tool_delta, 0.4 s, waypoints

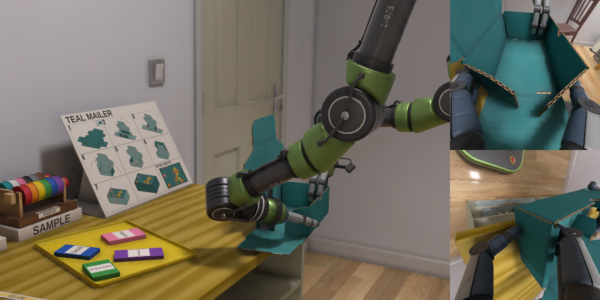R 256 448 1502, -27 81 -52, -29 -58 -76, 14, tips 0 -14 142, 12 17 145, -12 18 146. L 144 439 1325, 37 42 83, 91 1 -41, 126, tips 0 82 142, 12 -80 143, -12 -79 144. Base. Camera 478, 0 20 98, 100 -1 0

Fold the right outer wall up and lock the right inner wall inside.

R500500500500500500506t500493503i500503501m500496500 L500501500500500500500t500497502i500504503m500500500 B500500500
